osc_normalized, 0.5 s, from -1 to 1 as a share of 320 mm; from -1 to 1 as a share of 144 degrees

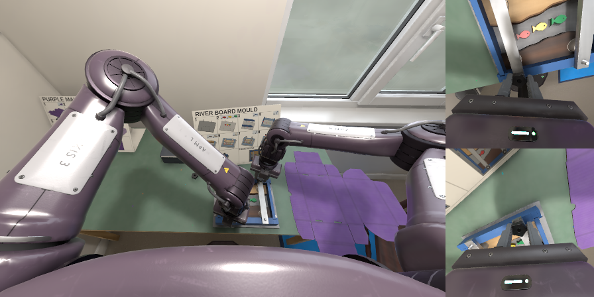R 436 -172 82, 0 0 -100, -37 -93 0, 31. L 269 -28 84, 0 0 -100, -35 -94 0, 31. Base. Head 0 52. Camera 131 -1 694, 61 0 -79, 0 -100 0

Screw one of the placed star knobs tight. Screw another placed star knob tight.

[-0.001, 0.002, 0.000, 0.000, 0.000, -0.432, 0.68, -0.004, 0.003, 0.000, -0.001, 0.001, -0.436, 0.68, 0.000, 0.000, 0.000, 0.000, 0.000]
